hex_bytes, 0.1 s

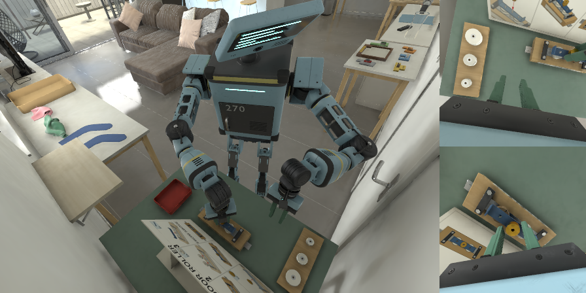R -62 811 361, -1 100 -1, 98 1 19, 37. L 145 749 339, -25 93 -28, -76 0 65, 30. Base. Camera 877, -6 72 69, 100 9 0

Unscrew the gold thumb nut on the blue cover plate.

800807806802808A8DAAB800800800800800800BA9800800800
